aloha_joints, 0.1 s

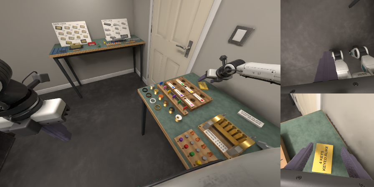R joints 101 72 -125 66 -95 34 -150, 581 -665 897, 55 -27 -79, -44 -90 0, 80. L joints 130 50 -121 129 -70 76 -112, 340 199 998, 0 0 -100, -3 -100 0, 0. Torso joints 370. Base. Head -15 45. Camera 149 -21 1342, 68 -18 -71, -26 -97 0
[2.267, 0.871, -2.117, 2.251, -1.221, 1.324, -1.960, 0.00, 1.759, 1.249, -2.181, 1.152, -1.663, 0.591, -2.626, 0.62, 0.370, 0.000, 0.000, 0.000, -0.263, 0.786]

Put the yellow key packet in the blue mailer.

[2.266, 0.871, -2.118, 2.251, -1.221, 1.324, -1.960, 0.00, 1.755, 1.246, -2.182, 1.152, -1.664, 0.589, -2.620, 0.62, 0.370, 0.000, 0.000, 0.000, -0.262, 0.786]
